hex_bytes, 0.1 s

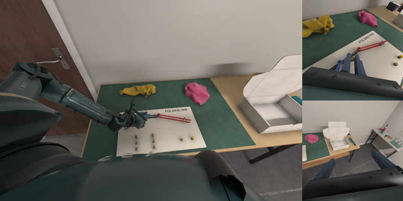R 602 66 -146, 46 48 75, 87 -43 -25, 110. L -24 552 386, 56 58 59, 73 0 -69, 12. Base. Head 24 48. Camera 634, 0 75 67, 100 0 0

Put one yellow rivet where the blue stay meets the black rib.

8008008008008008000007DC78480282E7FF7DDFFF800800800800800
